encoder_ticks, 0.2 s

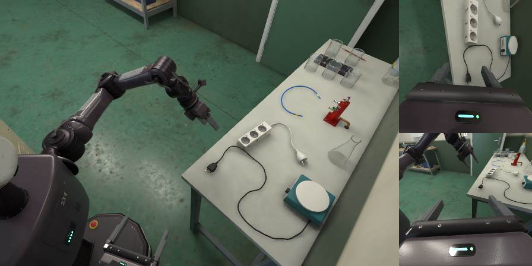R joints 35 39 8 144 -80 9 -86, 366 -44 189, 32 90 -29, 95 -33 3, 110. L joints 97 72 -64 98 -84 -1 -25, 574 359 144, 60 -16 -78, 46 -73 51, 78. Torso joints 544. Camera 480 -210 838, 6 60 -80, 100 -4 4
2441,2491,2134,3690,1143,2155,1068,110,3148,2862,1319,3160,1096,2034,1769,78,544

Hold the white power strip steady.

2438,2490,2134,3689,1144,2155,1064,110,3219,2724,1174,3018,1099,1996,1747,78,544
